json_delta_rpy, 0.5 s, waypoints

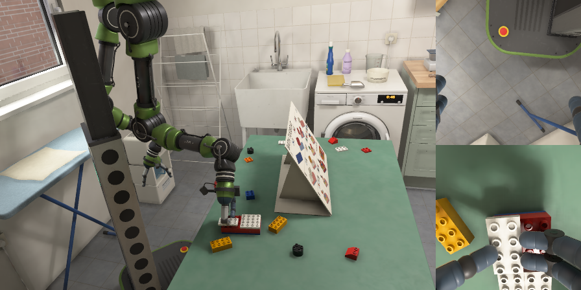R 153 -521 920, -4 -5 -100, 60 80 -6, 20, tips 0 -18 129, 12 18 131, -12 18 131. L 104 220 721, 4 0 -100, -100 0 -4, 126, tips 0 75 145, 12 -74 147, -12 -74 147. Base. Camera -204 -1295 1627, 37 82 -44, 88 -46 -11

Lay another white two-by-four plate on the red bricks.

{"right": {"position": {"x": 5.7, "y": -3.6, "z": -3.6}, "rotation": {"roll": 0.7, "pitch": -0.2, "yaw": 0.0}, "grip": 0.04, "thumb": {"thumb_x": 0.0, "thumb_y": 2.9, "thumb_z": -1.3}, "index": {"index_x": 0.0, "index_y": -2.3, "index_z": -1.2}, "middle": {"middle_x": 0.0, "middle_y": -3.4, "middle_z": -1.2}}, "left": {"position": {"x": -0.1, "y": 0.0, "z": 0.0}, "index": {"index_x": 0.0, "index_y": -0.1, "index_z": 0.0}, "middle": {"middle_x": 0.0, "middle_y": -0.1, "middle_z": 0.0}}, "base": {"forward": 0.0, "left": -0.1, "turn_left": 0.0}}
